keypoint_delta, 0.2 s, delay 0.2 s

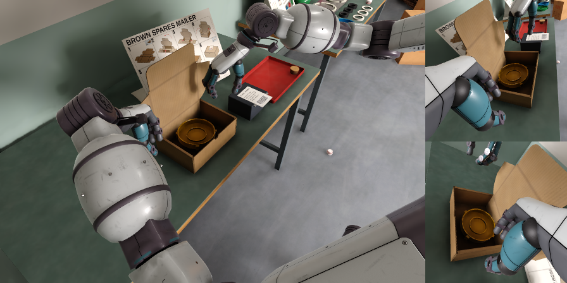R 41 595 787, 0 100 0, -96 0 -29, 53, tips 21 22 153, 29 97 154, 7 93 154. L -164 576 524, 27 96 0, -1 0 -100, 32, tips 21 -32 153, 30 -84 155, 6 -84 155. Base. Camera 1540, 0 74 68, 100 0 0

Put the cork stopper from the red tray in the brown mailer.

R569501575498499497506501504t500501500i501497501m499500500 L500500500500500496500500505t500500500i500500500m500500500 B500500500
